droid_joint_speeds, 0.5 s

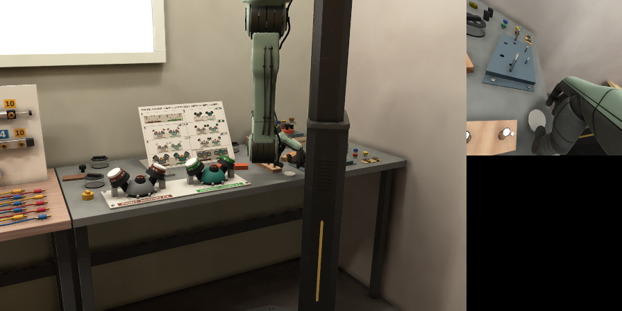R joints 81 -2 108 -38 -104 82, 15 -389 28, 0 1 -100, -99 -12 0, 33, tips 20 21 132, 21 92 134, 8 53 89, -13 48 80. Torso joints 705. Base. Camera -92 1337 568, 19 -94 -27, -98 -20 0

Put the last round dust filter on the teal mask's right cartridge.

[0.00, -0.01, -0.10, 0.01, 0.09, 0.07, 0.71, 0.000, 0.000, 0.000, 0.000, 0.000, 0.000, 0.000, 0.000, 0.000, 0.000, 0.000, 0.000, 0.000, 0.000, 0.000, 0.000]
